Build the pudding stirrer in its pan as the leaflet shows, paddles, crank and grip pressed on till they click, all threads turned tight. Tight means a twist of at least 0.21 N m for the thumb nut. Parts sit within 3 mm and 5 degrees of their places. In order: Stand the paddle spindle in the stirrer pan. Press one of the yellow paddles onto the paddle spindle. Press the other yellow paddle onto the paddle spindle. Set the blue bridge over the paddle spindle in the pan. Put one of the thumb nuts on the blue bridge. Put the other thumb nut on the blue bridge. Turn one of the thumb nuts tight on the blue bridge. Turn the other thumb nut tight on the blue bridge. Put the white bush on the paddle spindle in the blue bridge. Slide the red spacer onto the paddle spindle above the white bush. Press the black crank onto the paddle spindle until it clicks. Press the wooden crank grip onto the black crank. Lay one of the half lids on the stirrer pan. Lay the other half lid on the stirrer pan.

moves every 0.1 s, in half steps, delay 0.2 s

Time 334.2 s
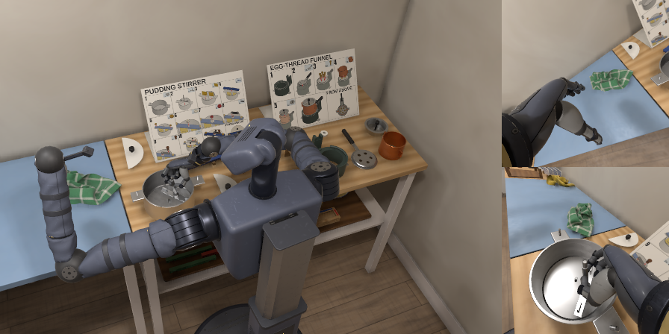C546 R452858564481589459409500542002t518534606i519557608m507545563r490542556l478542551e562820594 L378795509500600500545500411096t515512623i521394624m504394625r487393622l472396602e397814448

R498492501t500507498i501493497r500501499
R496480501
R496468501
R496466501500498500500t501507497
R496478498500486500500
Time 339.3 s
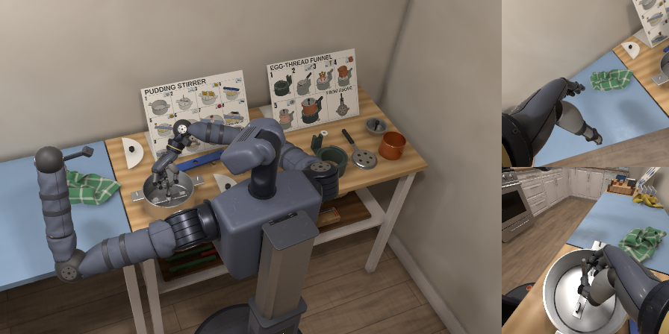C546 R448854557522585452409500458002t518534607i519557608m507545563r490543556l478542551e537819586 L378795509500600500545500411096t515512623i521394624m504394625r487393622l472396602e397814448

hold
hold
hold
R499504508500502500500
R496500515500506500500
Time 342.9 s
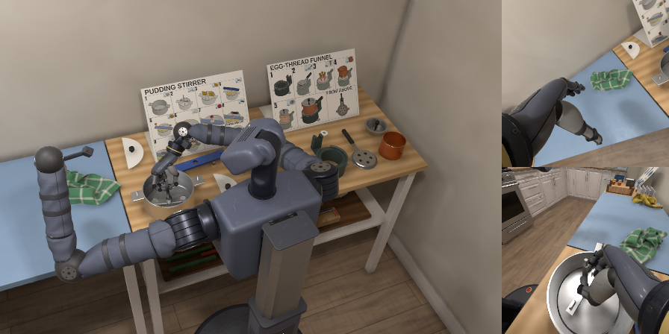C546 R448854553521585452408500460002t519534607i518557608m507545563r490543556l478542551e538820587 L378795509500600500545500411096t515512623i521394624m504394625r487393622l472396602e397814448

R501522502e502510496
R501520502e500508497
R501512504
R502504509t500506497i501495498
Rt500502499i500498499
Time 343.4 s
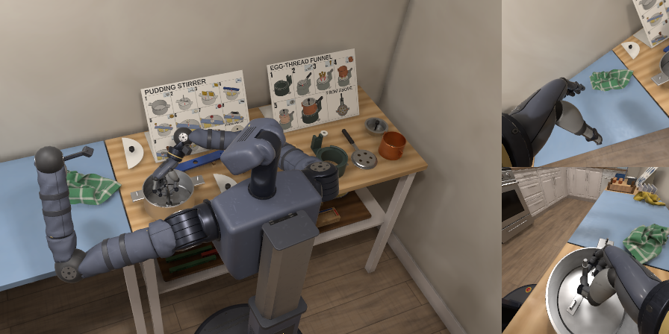C546 R449859553521585451408500460002t519534607i519556607m507545563r490543556l478542551e539822586 L378795509500600500545500411096t515512623i521394624m504394625r487393622l472396602e397814448

Rt500499500i500501500
R503502500t500498500i500502500
Rt500496501i499503500
Rt500495500i499504500
Rt499490500i498513500m500499505r500498504l500498504
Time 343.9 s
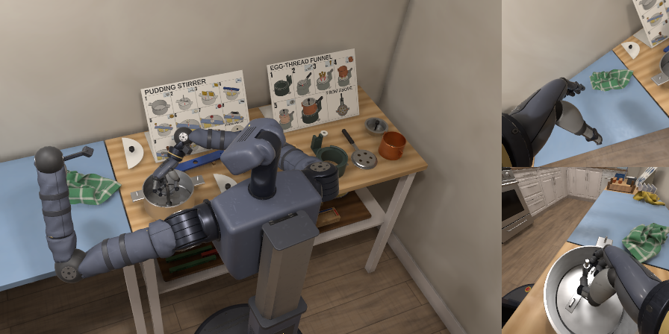C546 R449860554521585451408500460004t519532607i518558607m507545563r490543556l478542551e539822586 L378795509500600500545500411096t515512623i521394624m504394625r487393622l472396602e397814448

Rt499493499i499511500m500498507r500499503l500499503
Rt498496499i499507500m500499508r500498507l500498506
Rm500500506r500499504l500499503
Rm499500505l500500502
Rr500500502l501500502
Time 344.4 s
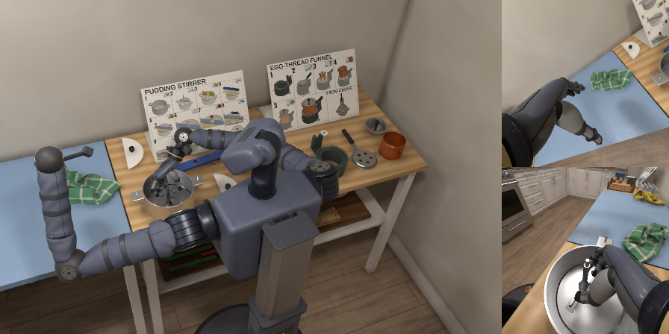C546 R449860554521585451408500460019t517523607i517570608m507543570r490541561l478540555e539822586 L378795509500600500545500411096t515512623i521394624m504394625r487393622l472396602e397814448

hold
Rr500500502l500500502
Rr500500502l500500502
R500498500
R500482500
R500464500503502500500
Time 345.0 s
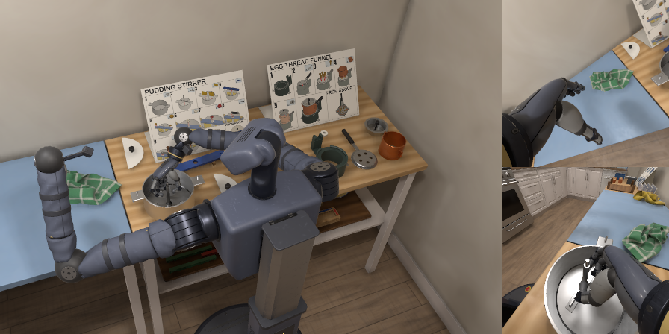C546 R449860554521585451408500460018t517523606i517570608m506543574r490540565l478539559e539822586 L378795509500600500545500411096t515512623i521394624m504394625r487393622l472396602e397814448

R502448499515506506500
R503438498528512511500
R505442496538516514500
R504454495542516513500e522434526
R502462496542516513500e512432519
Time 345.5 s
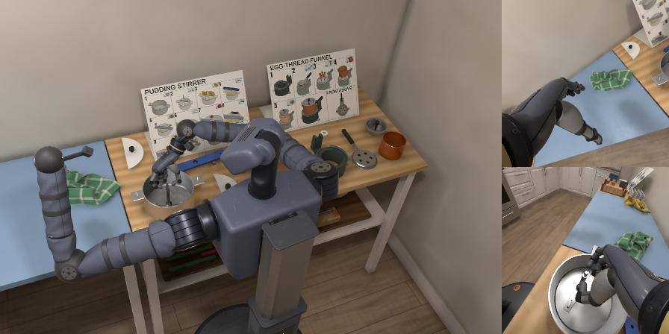C546 R449846554511594468405500468018t517523606i517570608m506543574r490540566l479539559e543812592 L378795509500600500545500411096t515512623i521394624m504394625r487393622l472396602e397814448

R500468497538516511500
R500476497530512507500
R500482497521508505500
R500490497510504503500
R500498500
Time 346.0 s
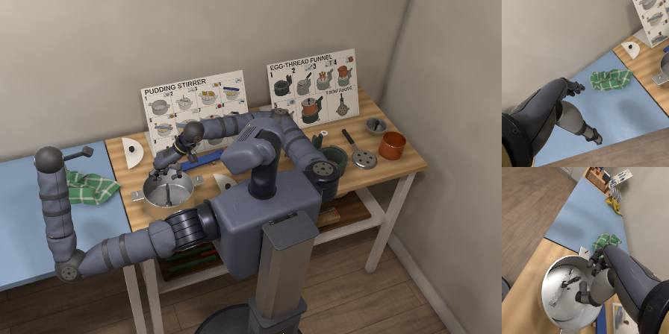C546 R449839555501600499402500480018t517523606i517570608m506543574r490540566l479539559e544798594 L378795509500600500545500411096t515512623i521394624m504394625r487393622l472396602e397814448

hold
hold
hold
Rt501498504i500504506m500500504
Rt501489513i501515515m499505523
Rt501476517i502527516m499528544
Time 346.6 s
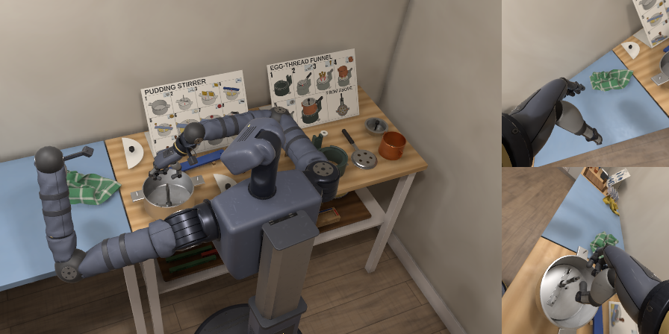C546 R449838555500600499402500481019t517523607i517571608m506543574r490540566l479539559e544798594 L378795509500600500545500411096t515512623i521394624m504394625r487393622l472396602e397814448

Rt499470512i506526510m501552544
Rt500475504i506518502m502553527
Rt498487500i504507500m501537508
Rt498495499i502503499m500518500
hold
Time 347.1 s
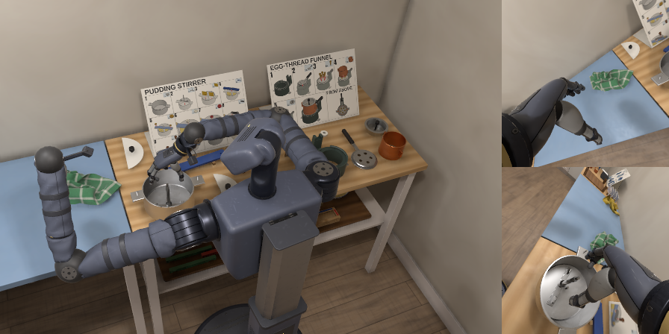C546 R449838555500600499402500481094t517490624i523604625m506594626r490540566l479539559e544798594 L378795509500600500545500411096t515512623i521394624m504394625r487393622l472396602e397814448

Rt499506502i500494501m500496500
R500504500t500513501i500490500m500488500
R500508500m500488500
R500510500t500511500i501495499m500488500
R501510502t499510500i501493499m500488500
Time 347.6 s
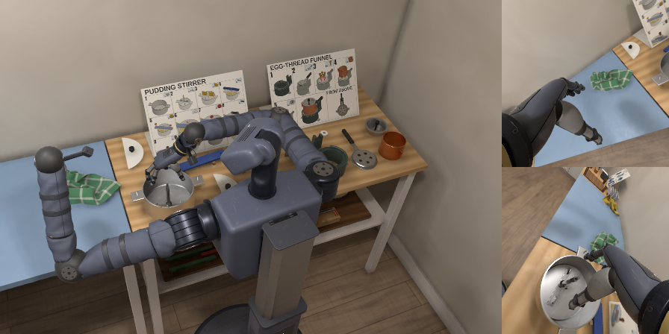C546 R449839555500600499402500481084t515497625i523594627m506597625r490540566l479539559e544798594 L378795509500600500545500411096t515512623i521394624m504394625r487393622l472396602e397814448

R501512502t499512500i500489500m500488500
R500512500t500512500i500490500m500488500
R500510500t500510500i500489500m500488500
R500510500t500509500i500488500m500488500
R500510500t500509500i500488500m500489500
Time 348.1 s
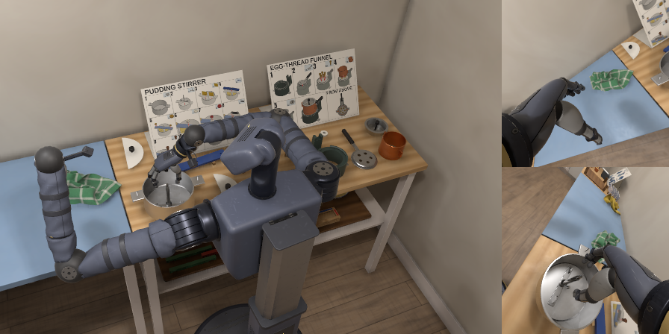C546 R449842555500600499402500480052t515514625i524582626m506579625r490540566l479539559e545800594 L378795509500600500545500411096t515512623i521394624m504394625r487393622l472396602e397814448

R502510499t500510500m500495500
R502510499t500503500i500494500m500496500
R501510502t500504500i500496500
R501510502t500503499i500497499m500498499
R500510500t501508498i499496499m500496499r500500499l500500498
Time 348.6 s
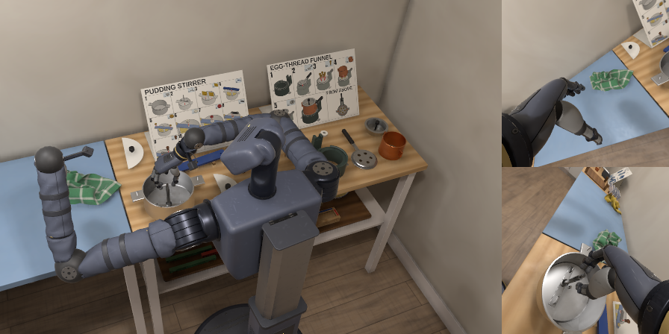C546 R449845555500600499402500480027t515525625i524567626m506567625r490540566l479539559e545802594 L378795509500600500545500411096t515512623i521394624m504394625r487393622l472396602e397814448

R500510500t500502500i500499500m500499500r500500501l501500500
R500510500m500501500
R500510500l500500501
R500510500i500501500m500501500
R502510499
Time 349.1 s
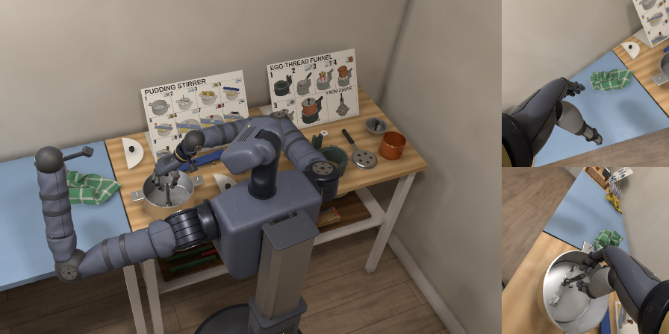C546 R449848555500600499402500480021t515529624i524565625m506565625r490540566l479539559e545803594 L378795509500600500545500411096t515512623i521394624m504394625r487393622l472396602e397814448

R502510499
R500510500
R500512500
R500514500
R500516500
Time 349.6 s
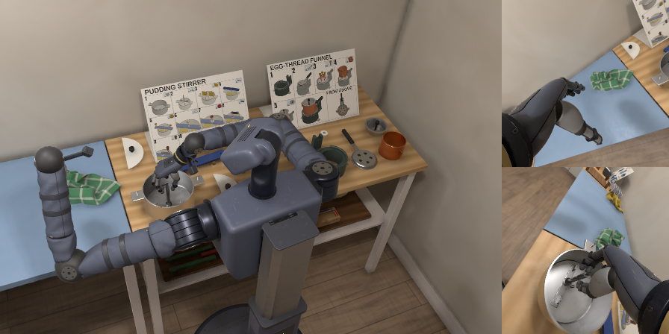C546 R449851555500600499402500480022t515528625i524565625m506565625r490540566l478539559e545805594 L378795509500600500545500411096t515512623i521394624m504394625r487393622l472396602e397814448

R500518500
R500520500
R500520500e499506498
R503518500e500502500
R503510500
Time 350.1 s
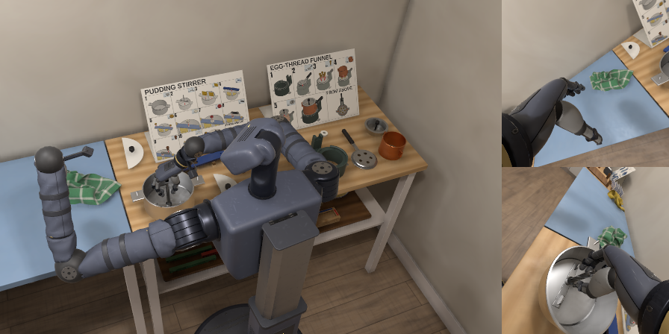C546 R448856555500600499402500480022t515528625i524565625m506565625r490540566l478539559e545808593 L378795509500600500545500411096t515512623i521394624m504394625r487393622l472396602e397814448

R500504500
hold
Rt500505500i500496500m500497500
Rt500506500i500495500m500496500
Rt500506500i500495500m500496500
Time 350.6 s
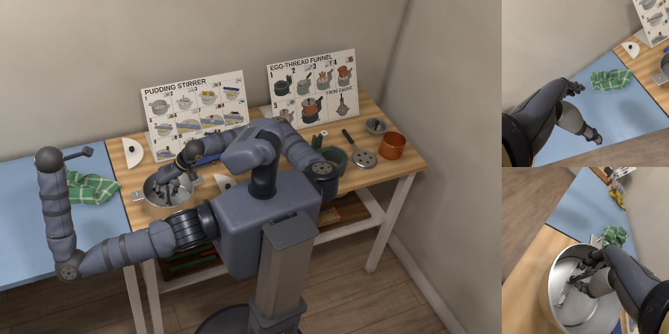C546 R449858555500600499402500481022t515528625i524565625m506565625r490540566l478539559e545808593 L378795509500600500545500411096t515512623i521394624m504394625r487393622l472396602e397814448

Rt500505500i500494500m500496500
Rt500503500i500495500m500496500
Rt500500499i500494500m500496501
Ri500494499m500496500
Ri500497500m500495500
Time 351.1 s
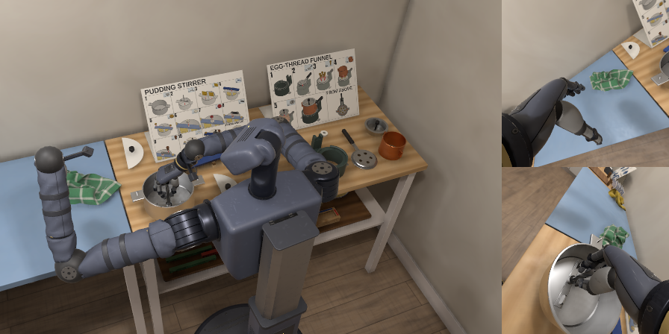C546 R449858555500600499402500480008t515535625i524557626m506559625r490540566l478539559e545808593 L378795509500600500545500411096t515512623i521394624m504394625r487393622l472396602e397814448

Ri500500499m500494499
Rm500495500
Rt501503499i499497499m500499499r500500499
Rt501508498i499494499m500499498r500500497l500500498
Rt501510497i498493498m500498497l501500497
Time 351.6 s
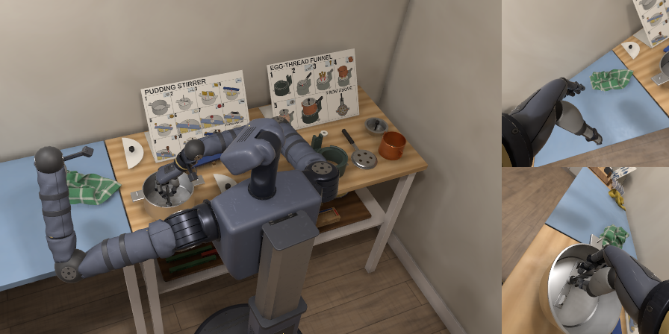C546 R448858555500600499402500480006t515533624i524555625m506553626r490540566l478539559e545808593 L378795509500600500545500411096t515512623i521394624m504394625r487393622l472396602e397814448

Rt500507499i499495499m500498499r500500497
Rr500500497l501501497
Ri499495498
Rt501507498r500500497l500500498
R500498500r500500497l500500498
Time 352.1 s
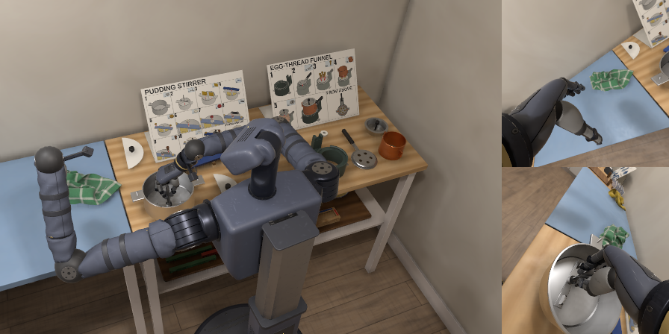C546 R449858555500600499402500480004t515535624i524554626m506553625r491540562l479540556e545808593 L378795509500600500545500411096t515512623i521394624m504394625r487393622l472396602e397814448

R500486500
R500472500500498500500r499501498l500501498
R501466502501496502500t501507497r499501498l500501498
R501466504500494500500t501509497i498494498m500497498
R500478510500488500500t501510497i498493498r500501498
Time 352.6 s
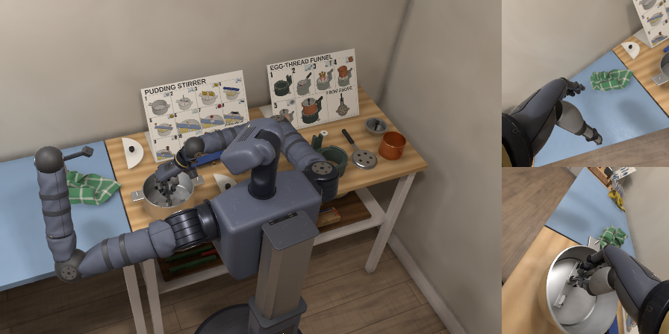C546 R448853555500600500402500479003t515535624i524554625m506553625r490541558l479541552e545806594 L378795510500600500545500411096t515512623i521394624m504394625r487393622l472396602e397814448

R501492514500482500500l500501499
R499500516500480500500t501509497r500501499
R499500516500482500500r500502499
R501500514498482501500
R501498512498484501500
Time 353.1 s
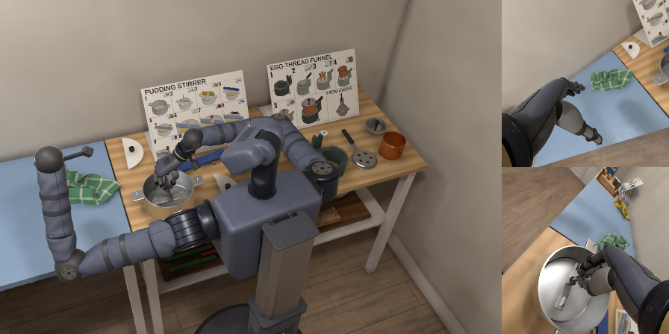C546 R448851559500600500407500464003t515535624i524554626m507553624r490542556l478542551e546805594 L378795510500600500545500411096t515512623i521394624m504394625r487393622l472396602e397814448

R500498507
hold
hold
hold
R500498497500502500500
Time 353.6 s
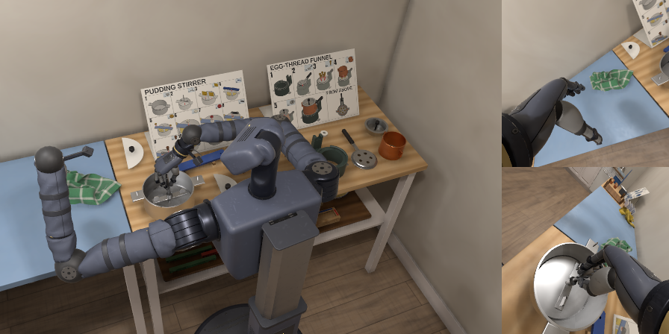C546 R448851560500600499409499458003t515535624i524554626m507553624r490543556l478542551e546806594 L378795509500600500545500411096t515512623i521394624m504394625r487393622l472396602e397814448

R499500496502506499500
R499504498
R499506498500502500500
R500506500
R502506499
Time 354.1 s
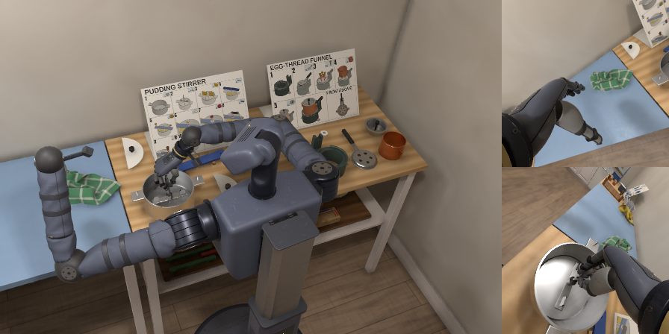C546 R448852560500600500408500460003t515535624i524554626m507553624r490543556l478542551e546807594 L378795509500600500545500411096t515512623i521394624m504394625r487393622l472396602e397814448

R502504499
hold
hold
R500506500
R501514502
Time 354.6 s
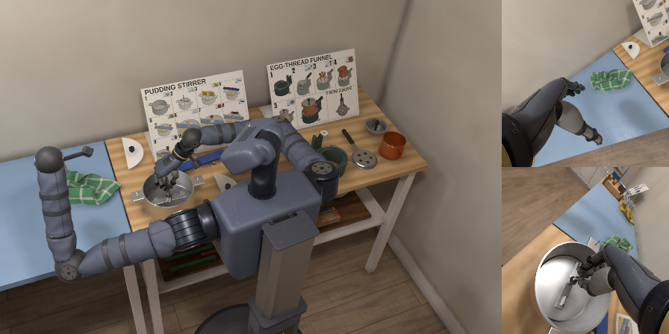C546 R448854560500600499408500461003t515535624i524554626m507553624r490543556l478542551e546807594 L378795509500600500545500411096t515512623i521394624m504394625r487393622l472396602e397814448

R503516500
R503516500500502500500t501507498i499495498m500498500
R500510500t500502499i500498499m500499500
Rt500499500i500501500m500501500e497496500
Rt500498500i500503500m500503500
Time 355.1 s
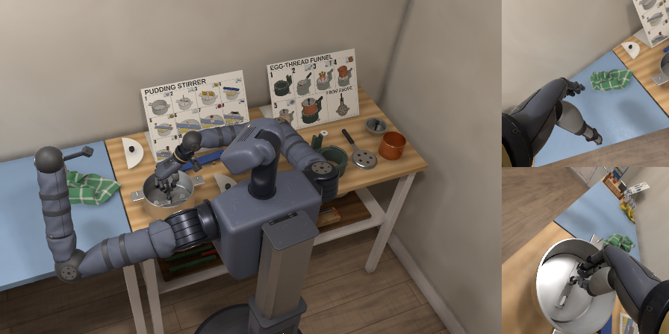C546 R448858560500600499408500461004t515535624i524553626m507553625r490543556l478542551e546810593 L378795510500600500545500411096t515512623i521394624m504394625r487393622l472396602e397814448

Rt500497500i500504500m500504500
Rt500496500i500505500m500505500
Rt501493500i499510500m500508500r500498504l501498502
Rt501496500i499508500m500507500l500499503
Rt500500501r500498507l501498506
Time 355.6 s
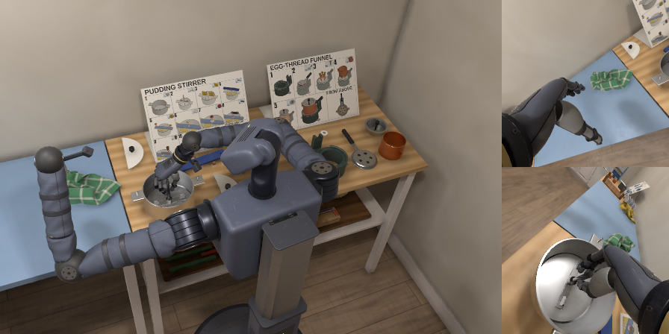C546 R448858560500600499408500461016t514529624i524560626m507559625r490543556l478542551e546809593 L378795509500600500545500411096t515512623i521394624m504394625r487393622l472396602e397814448

Ri500501500r500500504l500499503
Rm500501501r500500502l501498503
Rt500501500r500500502l500499503
hold
Rr500500502
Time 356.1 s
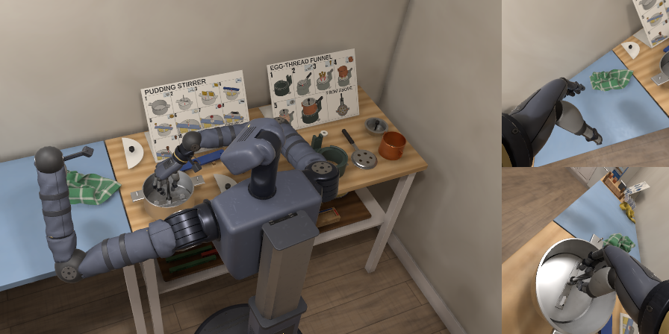C546 R448858560500600499408500461021t515529625i524565626m507565626r490541563l479539557e546809593 L378795509500600500545500411096t515512623i521394624m504394625r487393622l472396602e397814448

Rr500500502
R502496499
R502480499r500499501
R500460500
R500436500
R504418505500502500500e500454507
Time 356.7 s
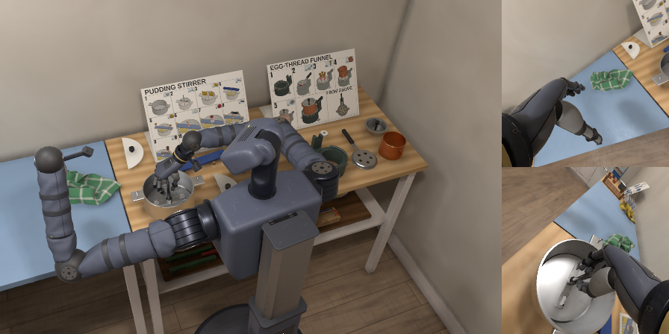C546 R448855560500600499408500461021t515529625i524565626m507565626r490540566l478539559e546807594 L378795509500600500545500411096t515512623i521394624m504394625r487393622l472396602e397814448

R518426524500514500500e524452515
R536448545500530500500
R552478566500542500500
R562502576500548500500
R564516577499550498500
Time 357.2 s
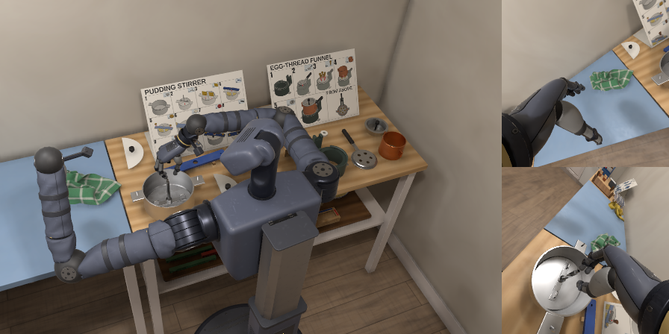C546 R453837567500600500403500476020t515529625i524565626m507565626r490540566l478539559e555797598 L377795509500600500545500411096t515512623i521394624m504394625r487393622l472396602e397814448

R566516576499552498500
R568516574500552500500e574498505
R569516573502552499500e568498502
R571516572502552499500e564498500
R571516569500552500500
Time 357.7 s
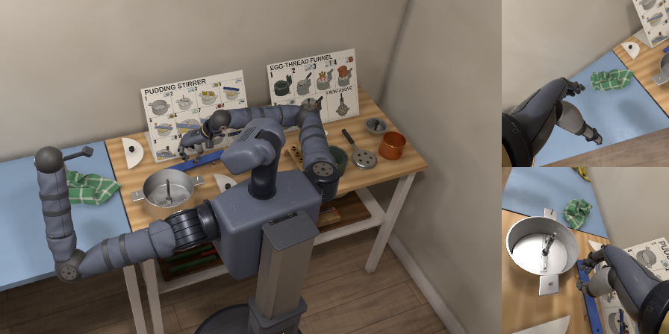C546 R472841588499600499403500526020t515529625i524565626m507565626r490540566l478539559e576797600 L377795509500600500545500411096t515512623i521394624m504394625r487393622l472396602e398814448

R573512568500552500500
R574514567500552497500
R578516564500552497500
R579516563502552499500
R578514562502550499500e546498488
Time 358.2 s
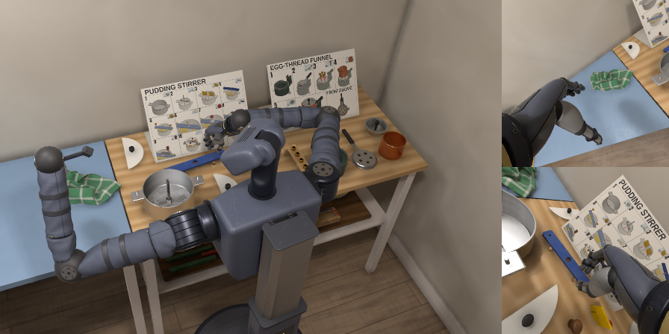C546 R492845607500600500428500569020t515529625i524565626m507565626r490540566l478539559e593799598 L378795509500600500545500411096t515512623i521394624m504394625r487393622l472396602e397813448

R579514559499550498500e543496488
R576514556499548498500e536498488
R571516549502544499500
R551520535502530499500
R526524518500516500500
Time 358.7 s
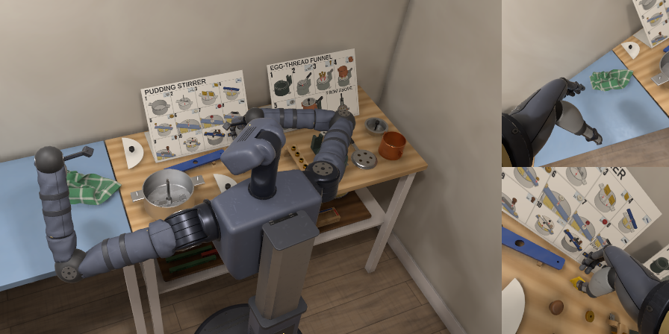C546 R514849624500600500468500595020t515529625i524565626m507565626r490540566l478539559e605799595 L378795509500600500545500411096t515512623i521394624m504394625r487393622l472396602e397814448

R509516506
R503506500500502497500
hold
R497498500500500500500
hold
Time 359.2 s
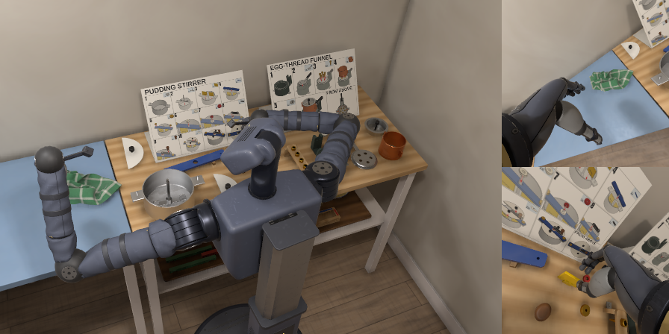C546 R520853627501600500479500598020t515529625i524565626m507565626r490540566l478539559e606801594 L378795509500600500545500411096t515512623i521394624m504394625r487393622l472396602e397814448

R500500500
R500508500
R500520500
R500530500
R501536502
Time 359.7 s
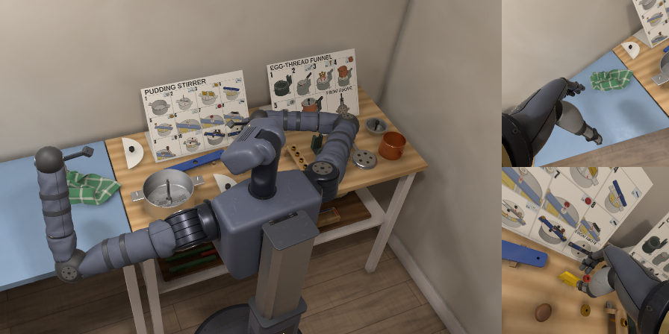C546 R519855627500600500479500598020t515529625i524565626m507565626r490540566l478539559e605802594 L378795509500600500545500411096t515512623i521394624m504394625r487393622l472396602e397814448

R500538500
R500532500
R502522499
hold
R500502500
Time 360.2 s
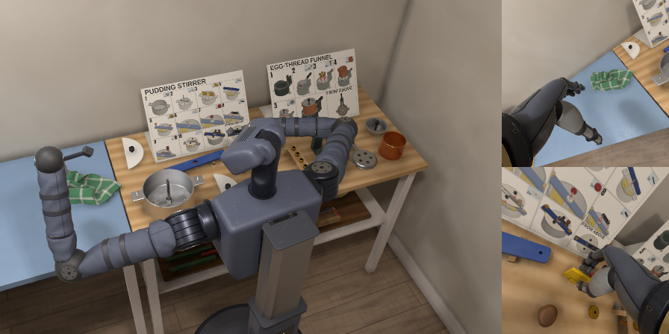C546 R520864627500600500479500598020t515529625i524565626m507565626r490540566l478539559e605805594 L378795509500600500545500411096t515512623i521394624m504394625r487393622l472396602e397814448

Rt500505500i500495500m500495500
Rt500506500i500494500m500494500
Rt500506500i500494500m500494500
Rt500506500i500494500m500494500
Rt500506500i500494500m500494500
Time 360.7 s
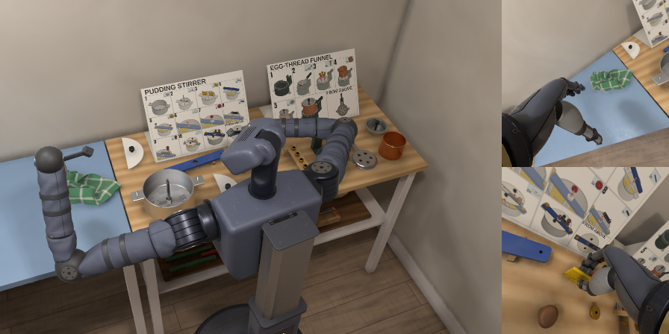C546 R519864627500600500479500598010t515534625i524559626m507559626r490540566l478539559e605806594 L378795509500600500545500411096t515512623i521394624m504394625r487393622l472396602e397814448

Rt500506500i500494500m500494500
Rt500503499i500498499m500498499
Rt501508497i499497498m499497498r500500499
Rt501513495i498495497m499495496r500500497l501500497
hold
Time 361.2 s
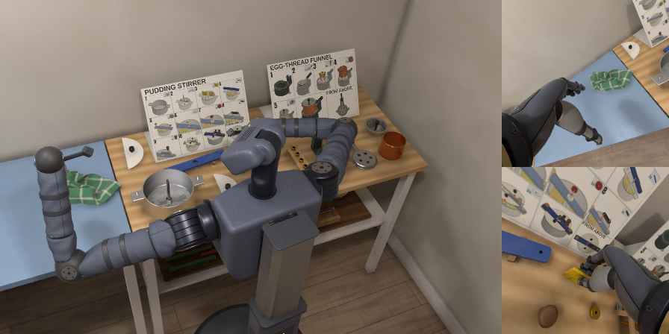C546 R519864627500600500479500598004t515537625i524555626m507556626r490540566l478539559e605806594 L378795509500600500545500411096t515512623i521394624m504394625r487393622l472396602e397814448

Ri499494498m500494497r500500497
Rr500500497l501501497
hold
Rr500500497
Rr500500497l500500498
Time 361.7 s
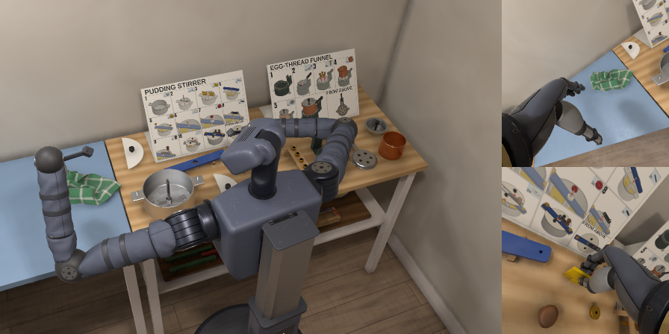C546 R520864627500600500479500598003t515538625i524555625m507556626r490540561l479540554e605806594 L378795509500600500545500411096t515512623i521394624m504394625r487393622l472396602e397814448

R500496500
R500478500
R499456498r499501498l500501499
R490434493e493466508
R474422485
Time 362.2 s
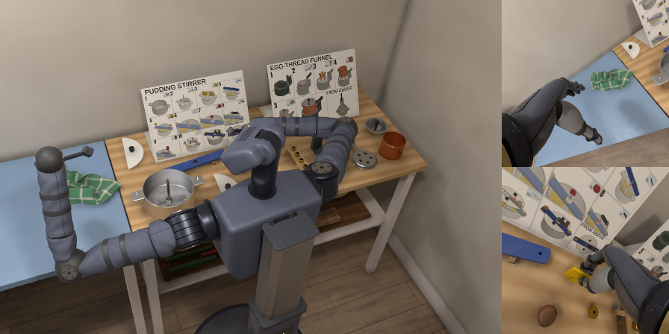C546 R519860627500600500479500598003t515538625i524555625m507556626r490540558l479540552e605804594 L378795510500600500545500411096t515512623i521394624m504394625r487393622l472396602e397814448

R447440465500496500500
R422466448500494500500t502511496r500502499l500501499
R411478441500494500500
R414482437500494500500e410492517
R418480434502494499500e410486512
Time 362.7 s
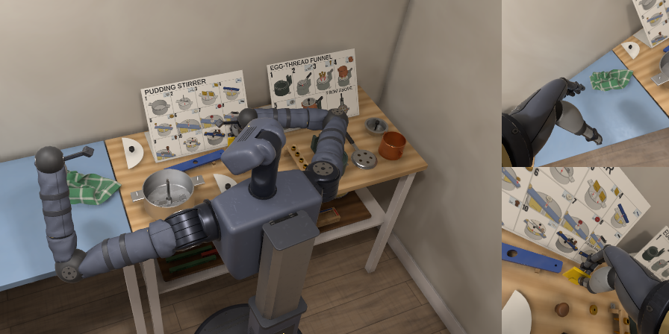C546 R503846617500600500476500597003t515538624i524555625m507556626r490542556l478541551e591799599 L378795509500600500545500411096t515512623i521394624m504394625r487393622l472396602e397814448

R420478430502494499500
R424480427500494500500
R427480425501494502500
R430480420501494502500e409488488
R434480417500494500500
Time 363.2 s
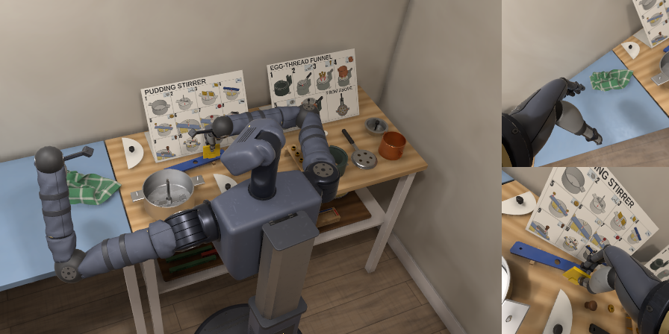C546 R481840597500600502470499596003t515538624i524555625m507555626r490542556l478542551e565797600 L378795509500600500545500411096t515512623i521394624m504394625r487393622l472396602e397813448

R438480414500494500500e412472478
R442480411501494502500e414456472
R447482412501494502500e421444467
R455492416500494500500e425464463
R470522443e447498472
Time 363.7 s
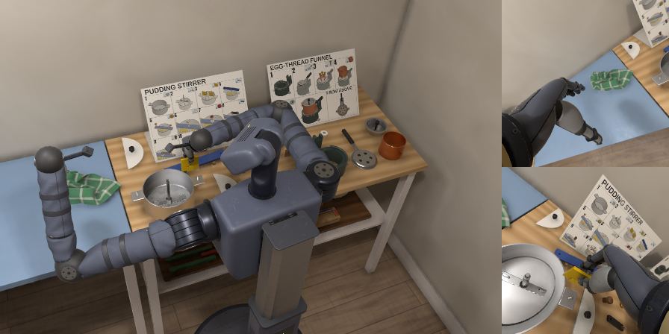C546 R464835573499600503465497594003t515538624i524555625m507555626r490542556l478542551e541787593 L378795509500600500545500411096t515512623i521394624m504394625r487393622l472396602e397814448

R486556471
R496572491
R500572500
R503560500
R502544499
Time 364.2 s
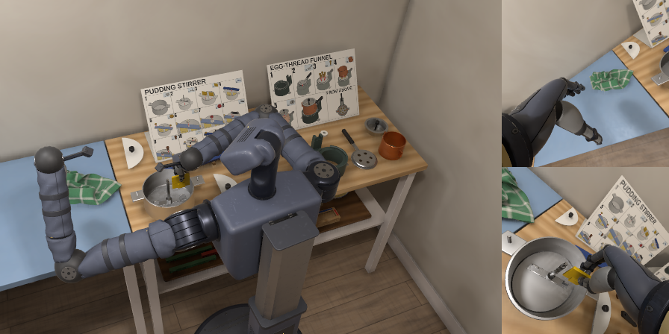C546 R460849565500600502464498593003t515538624i524555625m507555626r490542556l478542551e533794589 L378795510500600500545500411096t515512623i521394624m504394625r487393622l472396602e397814448

R500524500
hold
hold
hold
R502502499503498500500
R502508499504498502500
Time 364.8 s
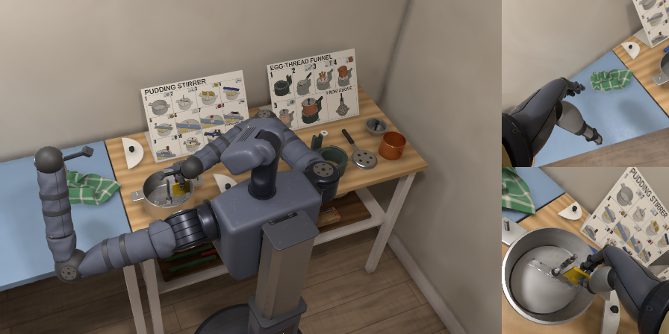C546 R460855565500600502464498593003t515538624i524555625m507555626r490542556l478542551e533797589 L378795509500600500545500411096t515512623i521394624m504394625r487393622l472396602e397814448

R502510499
R502508499e500500500
R500506500e496494498
R500502500e496494498
hold
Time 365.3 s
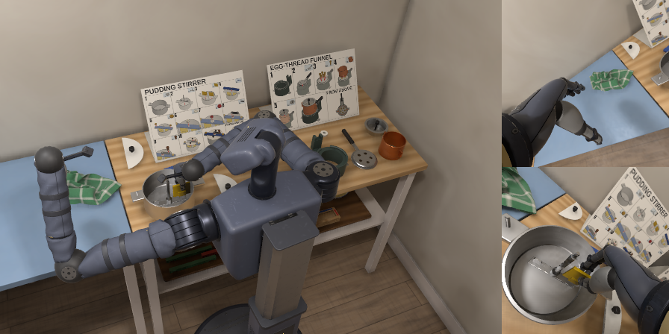C546 R460857565499600504463496593003t515538624i524555625m507555626r490542556l478542551e533797589 L378795509500600500545500411096t515512623i521394624m504394625r487393622l472396602e397814448

hold
hold
hold
R500506500t503520492i498490496m499490495r500500501l500500501
R500514500t504531485i496484493m498485492
R500518500t505536482i495482492m498482490
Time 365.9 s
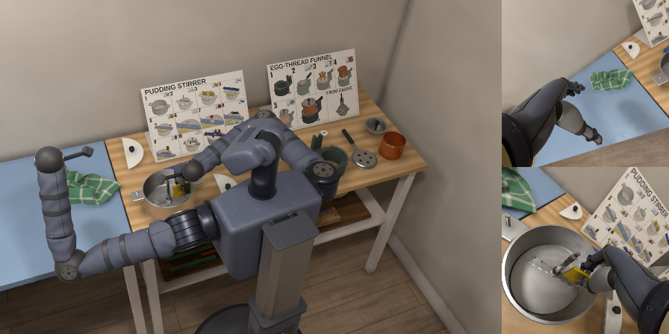C546 R460858565499600504463496593002t515538624i524555625m507555625r490542556l478542551e533797589 L378795509500600500545500411096t515512623i521394624m504394625r487393622l472396602e397813448

R501516502r500501499
R503516500i498481491l500500499
R503516500
R501516502
R500518500t504535481i494483492
